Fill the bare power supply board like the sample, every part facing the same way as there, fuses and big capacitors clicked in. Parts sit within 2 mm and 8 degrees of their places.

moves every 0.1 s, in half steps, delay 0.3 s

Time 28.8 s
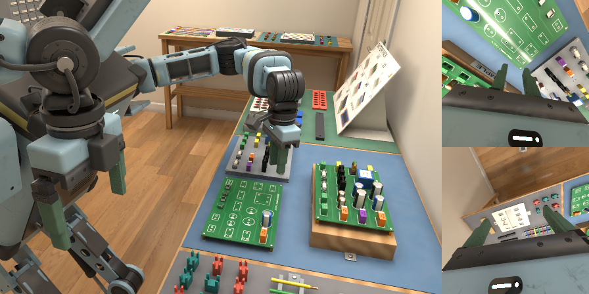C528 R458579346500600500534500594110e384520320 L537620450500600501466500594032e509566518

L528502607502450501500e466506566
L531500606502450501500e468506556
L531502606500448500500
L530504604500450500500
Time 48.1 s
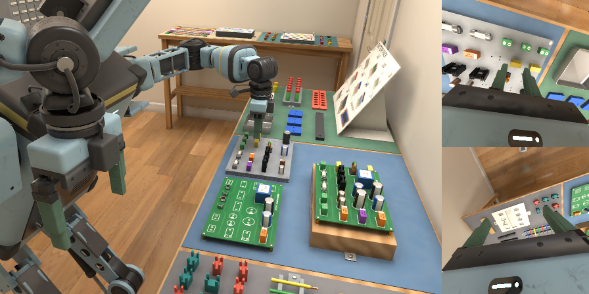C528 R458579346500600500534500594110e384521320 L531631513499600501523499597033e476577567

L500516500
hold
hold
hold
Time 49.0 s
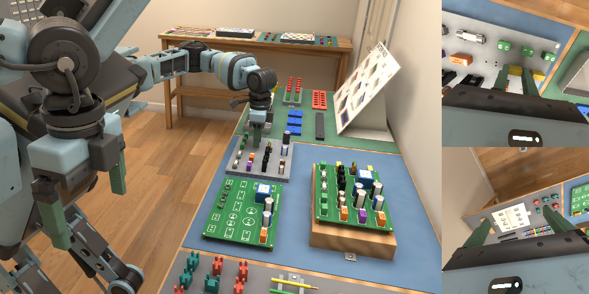C528 R458579346500600500534500594110e384521320 L531637513499600501523499597028e476579567

hold
L499500497500500500495
L499496497500500500504
L501488498e501490503
L500480500
L501464494
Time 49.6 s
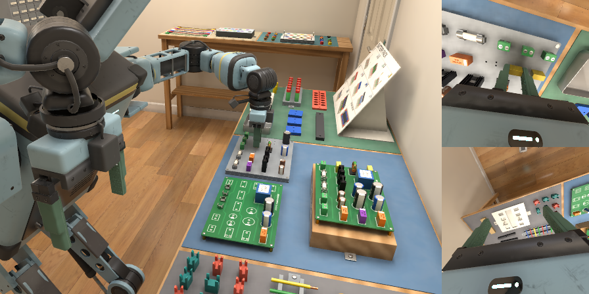C528 R458579346500600500534500594110e384521320 L531637513499600501523499597025e476579567

L502446481
L503440460
L506452434
L508472416
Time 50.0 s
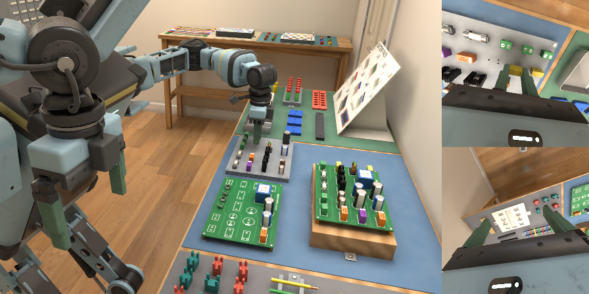C528 R458579346499600500534500594110e384520320 L531631512499600501523499597025e477576566

L511490404e560482441
L511498399e560480435
L509498399e557486433
L509500399e552488429
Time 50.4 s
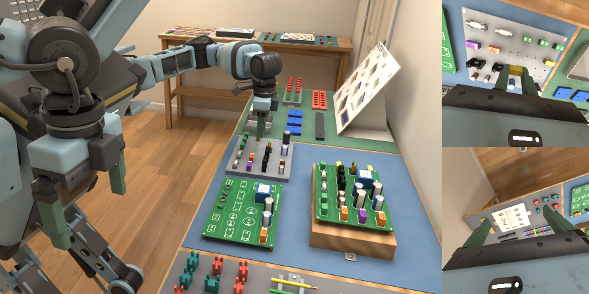C528 R458579346499600500534500594110e384520320 L532622496499600501523499597025e488572556

L511502399e550490424
L510506401e545492421
L509518403e540496422
L509532418
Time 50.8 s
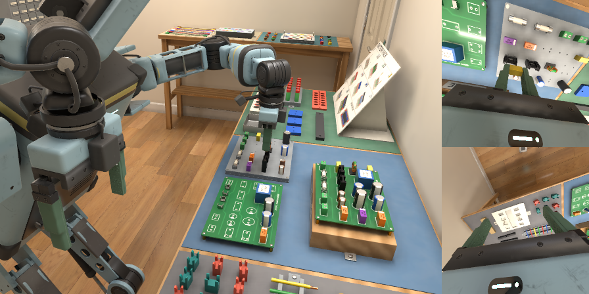C528 R458579346499600500534500594110e384520320 L534622474499600501523499597025e501569540

L508542440
L503542464
L500530485
L501516498
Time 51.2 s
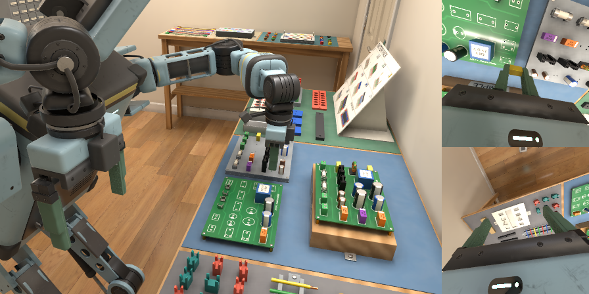C528 R458579345500600500534500594110e384520320 L536627455499600501523499597025e508570524

hold
hold
hold
L500506500
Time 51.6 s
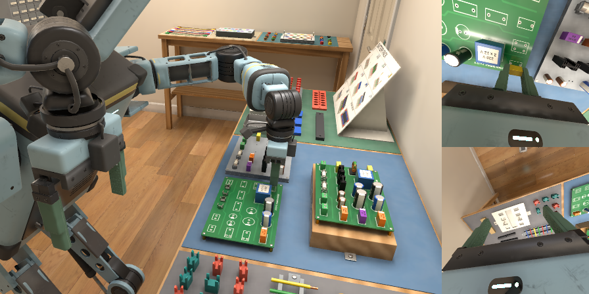C528 R458579346499600500534500594110e384520320 L536633451499600501523499597025e508573522

L498512499
L498514499
L500512500
L500512500
L500512500
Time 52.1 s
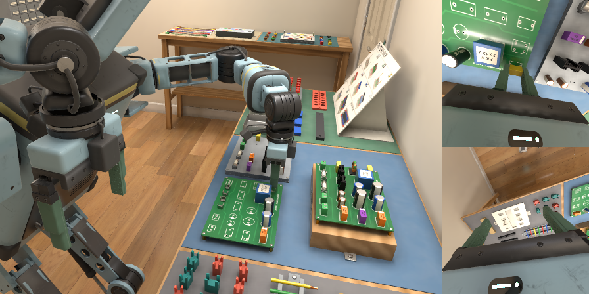C528 R458579346500600500534500594110e384520320 L536635451499600501523499597025e509574522

hold
hold
L500502500500502500510
L500502500500502500506
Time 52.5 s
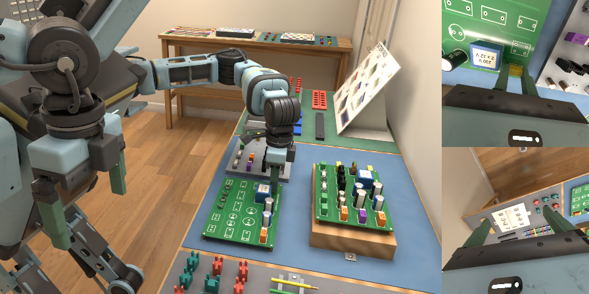C528 R458579346500600500534500594110e384520320 L536637451499600501523499597025e509575522

hold
hold
L500498500
L500488500
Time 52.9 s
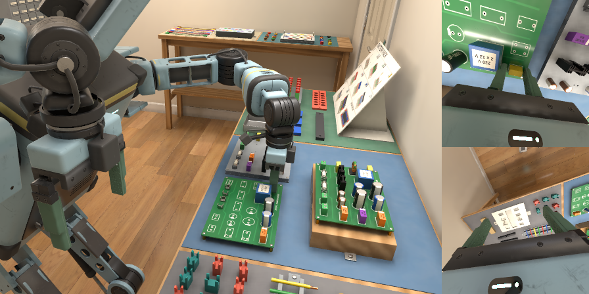C528 R458579346499600500534500594110e384520320 L536637451499600501524499597031e509575522

L500474500
L499456502
L496442509500500500505
L487450523e489472524
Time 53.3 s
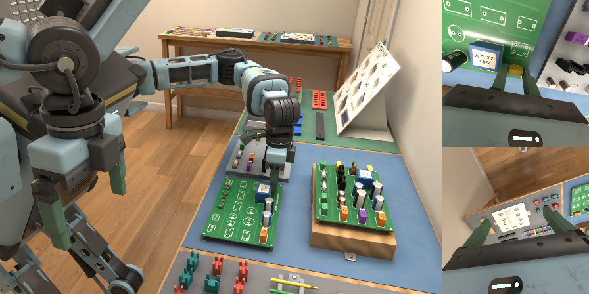C528 R458579346499600500534500594110e384520320 L536635451499600501524499597031e509574522

L478466538
L468484556
L460496569
L458502573
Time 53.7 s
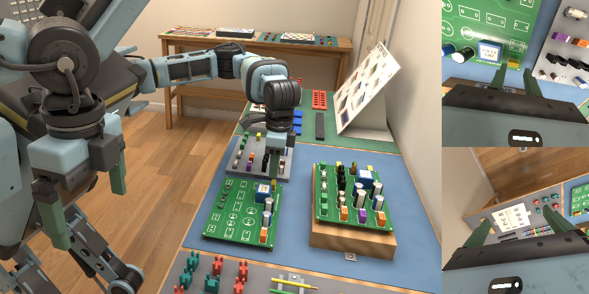C528 R458579345500600500534500594110e384520320 L535626454500600501524499597036e507570525

L460510568
L469526554
L479540537501498503500
L489550519
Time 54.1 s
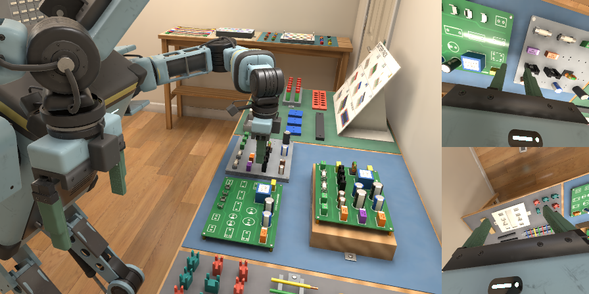C528 R458579346500600500534500594110e384520320 L526624470500600501524499597036e498571543

L497550507500500500500e498512505
L499538502
L500522500
hold
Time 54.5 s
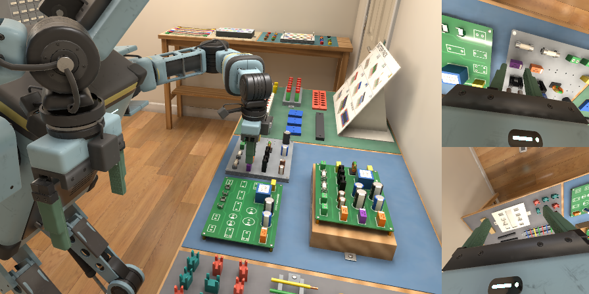C528 R458579346500600500534500594110e384521320 L522633477499600501523499597036e495574548

L500504500
hold
hold
hold
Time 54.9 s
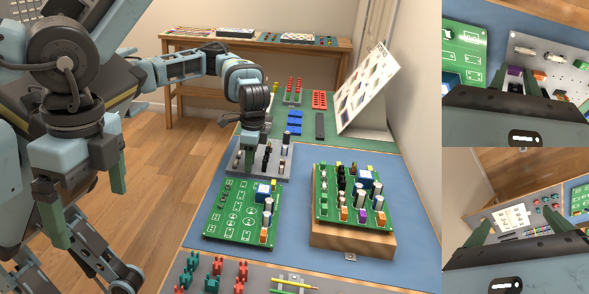C528 R458579346500600500534500594110e384521320 L522637477499600501523499597036e495575548

L500500500500500500495
hold
L500500500500500500495
hold
L500500500500500500495
hold
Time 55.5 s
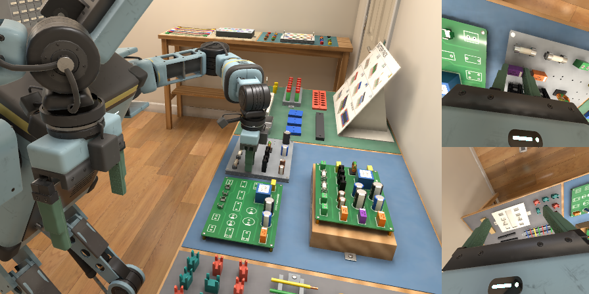C528 R458579346499600500534500594110e384521320 L522638477499600501523499597029e495575548

L500500500500500500495
L500500500500500500504
hold
L501496498
L501488498
L500480500
L499468493
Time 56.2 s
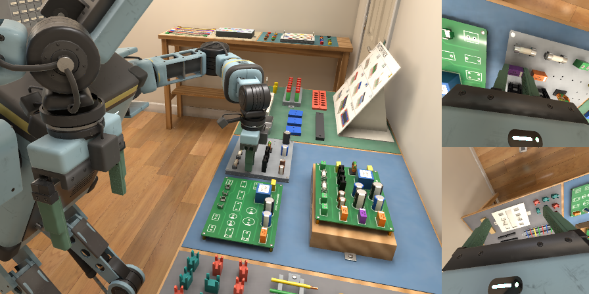C528 R458579346500600500534500594110e384521320 L522637477499600501523499597028e495575548

L498452481
L496452461
L494470436
L492486415e540482431
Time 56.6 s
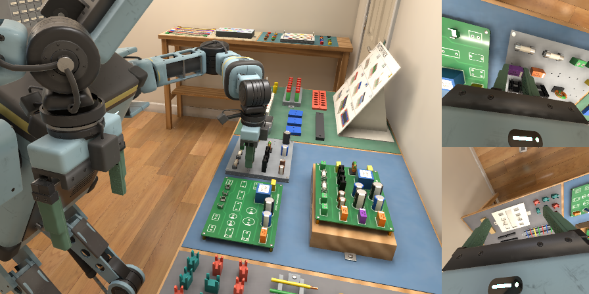C528 R458579346499600500534500594110e384521320 L522632475499600501523500597028e496573547

L493496404e541484420
L492500402e539488410
L490502401e533490407
L491498399
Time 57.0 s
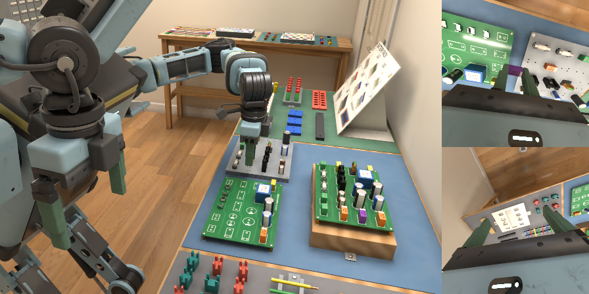C528 R458579346500600500534500594110e384521320 L520626460499600501523499597028e504569532

L490500401
L490500401
L491500399
L492502402e504496405
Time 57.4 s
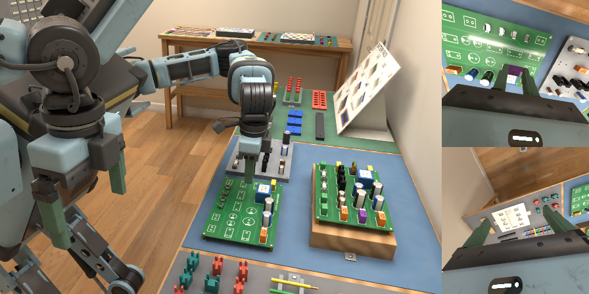C528 R458579346500600500534500594110e384521320 L518626438499600501523499597028e511568512

L490506405e497498406
L493514420e494508421
L494528440e494514440
L497532463e496516465
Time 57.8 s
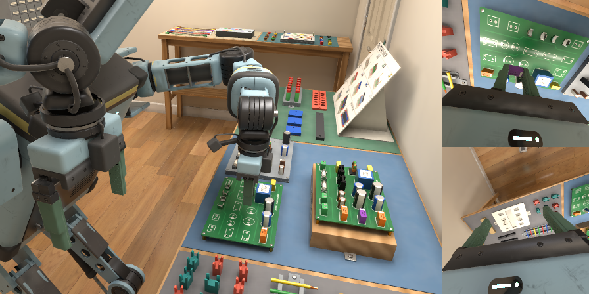C528 R458579346499600500534500594110e384521320 L517626419499600501523499597028e512568495

L500524485
L501516498
hold
hold
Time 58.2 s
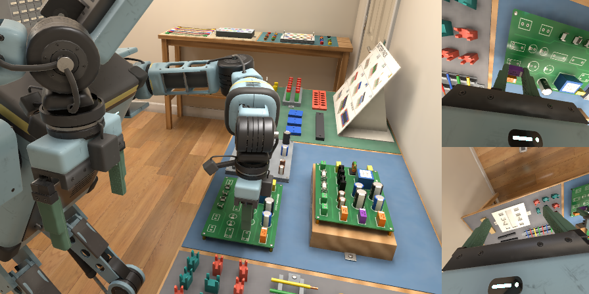C528 R458579346500600500534500594110e384521320 L515632405499600501523499597028e510571481

L500500500
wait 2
L500506500
L498512499
L498514499
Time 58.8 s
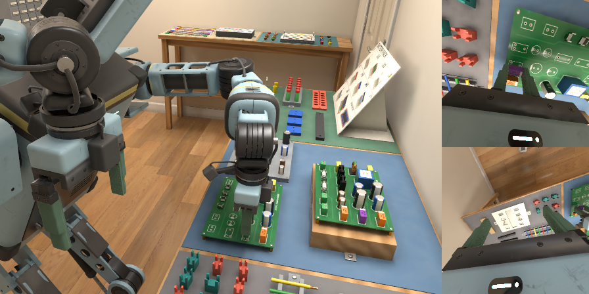C528 R458579346499600500534500594110e384521320 L515633405499600501523499597028e511571481

L500512500
L500512500
L500512500
L500508500
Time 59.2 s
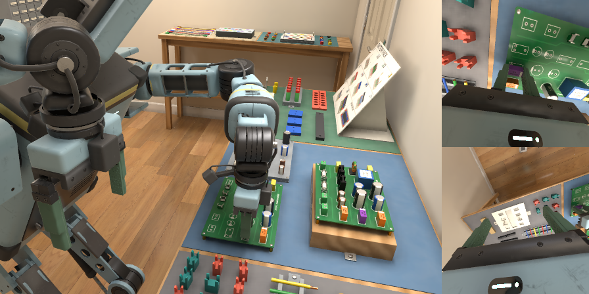C528 R458579346500600500534500594110e384521320 L515636405499600501523499597028e511573481

hold
hold
L500508500502500501510
L500508500500500500506
L500508500500500500500
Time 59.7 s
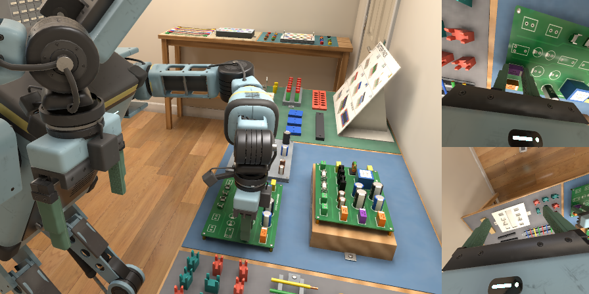C528 R458579346500600500534500594110e384521320 L515637405499600501523499597028e511573481

hold
L500492500
L500480500
L504466506
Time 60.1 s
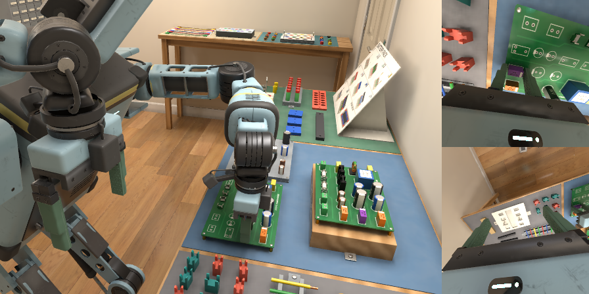C528 R458579346499600500534500594110e384521320 L515638405499600501523499597034e511574480

L507450519
L515450540500500500495
L524466564e506478560
L531484582e505486577
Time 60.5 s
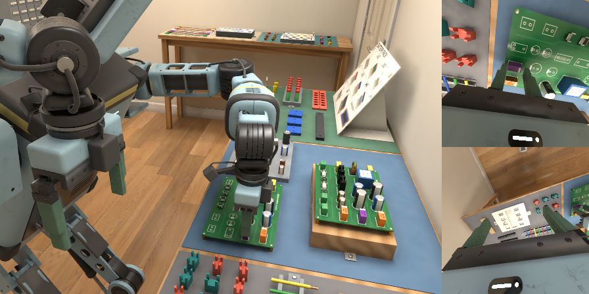C528 R458579345500600500534500594110e384521320 L516630406499600501523499597034e511570483

L535494593e502496587
L538496596e499502590
L537500598e492504589
L537500598e487504586
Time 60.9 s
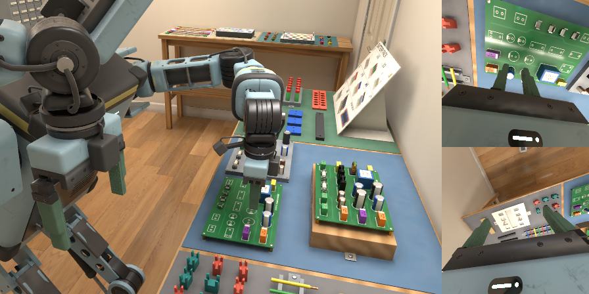C528 R458579346500600500534500594110e384521320 L522625423500600501523499597029e512567499

L538500596e483502580
L538500596
L538498596
L537498598
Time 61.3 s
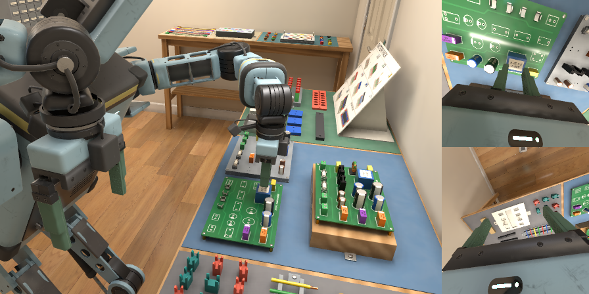C528 R458579346499600500534500594110e384521320 L530625445499600501524499597029e509568518

L537498598
L538500596e470504557
L538500596e468500556
L538498596
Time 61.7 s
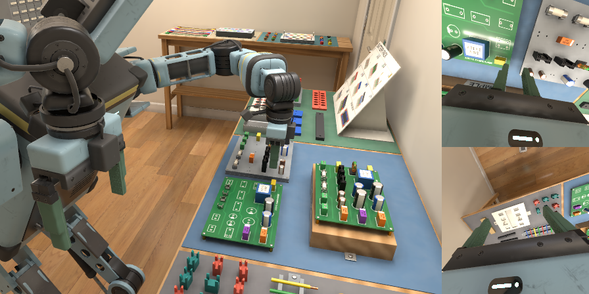C528 R458579346500600500534500594110e384521320 L539625466499600501524500597029e504571534

L538498596
L533500587
L528502570
L519510546
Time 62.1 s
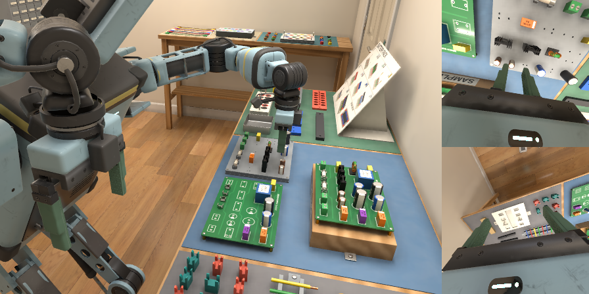C528 R458579346500600500534500594110e384521320 L547625488499600501524500597029e497572545

L509522524
L503536508
L502546501e499508502
L500542500
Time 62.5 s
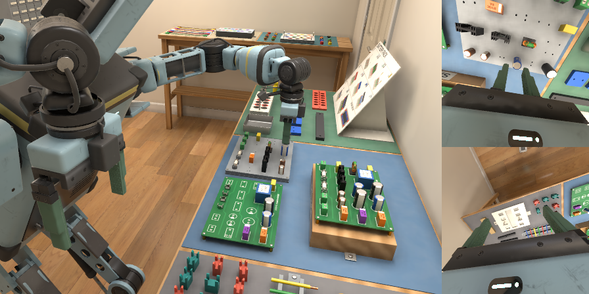C528 R458579346500600500534500594110e384521320 L551627499499600501524500597029e494574550

L500530500
L500518500
hold
hold
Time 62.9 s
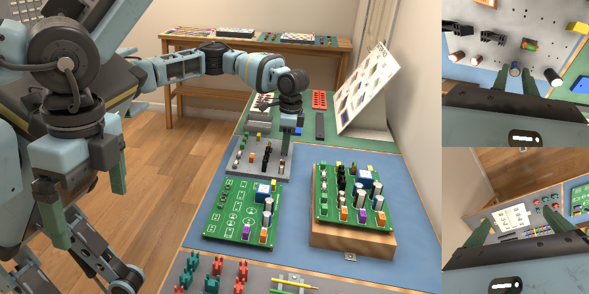C528 R458579346500600500534500594110e384521320 L551636499499600501524499597029e494576550

hold
L501498498500500500495
hold
L500500500500500500495
L500500500500500500495
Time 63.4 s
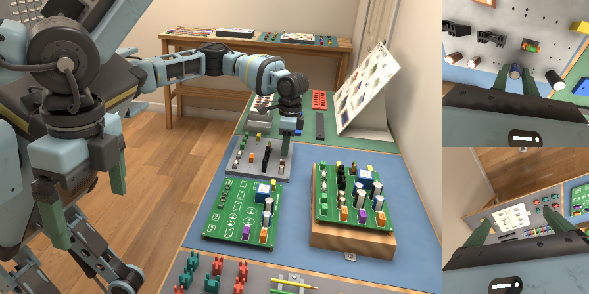C528 R458579346499600500534500594110e384521320 L551636499499600501523499597027e494576549

L500500500500500500495
hold
L498498499500500500495
L498496499500500500504
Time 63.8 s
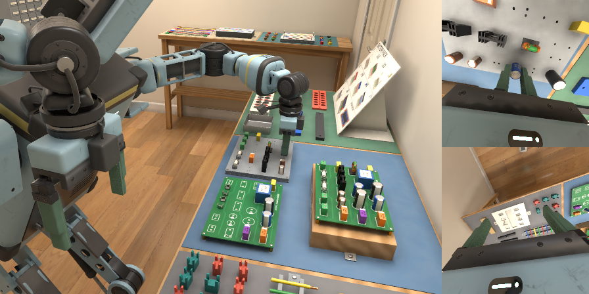C528 R458579346499600500534500594110e384521320 L551636499499600501523499597021e494576549

L499490497
L501480498
L498464495
L492444483
L482442463
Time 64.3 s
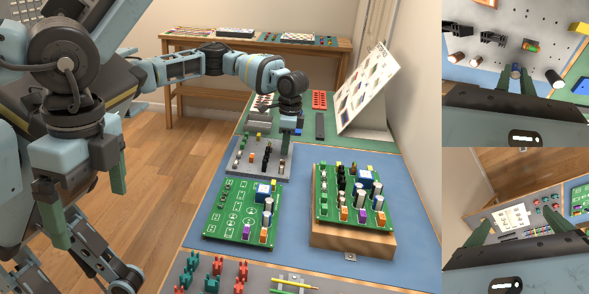C528 R458579346500600500534500594110e384521320 L551635499499600501523499597021e494576549

L475454440e512478479
L467472423e517480473
L461488412e523486464
L461498407e526490457
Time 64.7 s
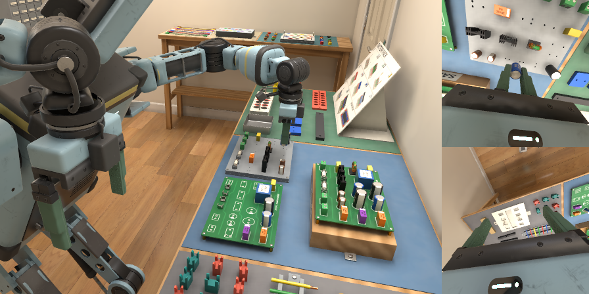C528 R458579346500600500534500594110e384521320 L549624493499600501523499597021e495573548

L461500407e529494452
L461500407e526490448
L459500407
L458500408
